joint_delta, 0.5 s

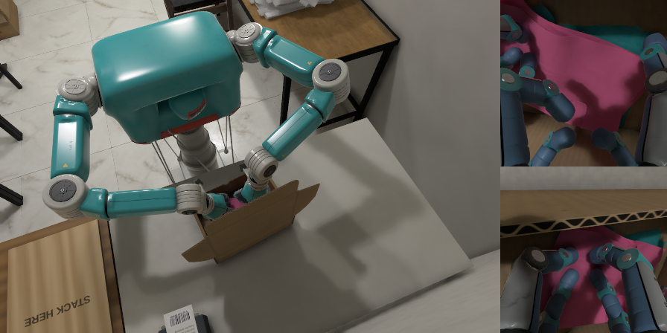R joints 86 34 -81 93 96 -57 21, 452 10 24, -4 41 -91, 63 72 30, 20, tips 0 -16 123, 16 0 123, 0 17 123, -16 0 123. L joints 96 46 -92 102 91 -59 35, 485 89 48, 15 -21 -97, -74 63 -25, 80, tips 0 74 123, 19 0 91, 0 -19 91, -20 0 91. Torso joints 355. Base. Camera 811 -25 944, -46 16 -88, 39 92 -3

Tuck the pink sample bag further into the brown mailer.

R496496498496497503499501t500499501i500500500m500500500r499500501 L486485495482488509497501t500500500i500500500m500501500r500500500 B500500500
